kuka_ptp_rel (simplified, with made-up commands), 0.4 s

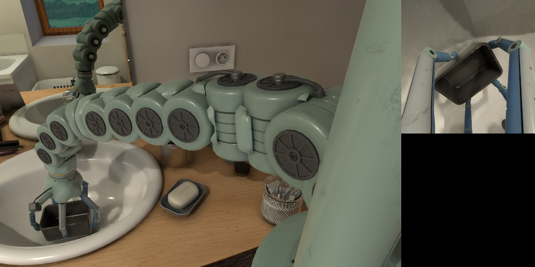R joints -27 34 -11 3 -6 18 50, 535 468 789, 17 17 -97, 99 -3 17, 96, tips 0 -47 195, 69 -22 192, 34 47 193, -34 46 192, -71 -23 192. Torso joints 246. Camera -141 237 1488, 81 -18 -56, -22 -98 0

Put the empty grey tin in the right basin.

PTP_REL {A1 -2.69, A2 -0.02, A3 1.84, A4 0.11, A5 1.06, A6 -0.21, A7 -1.35}
GRIP(80.9)
SET_torso({t1 -0.9})
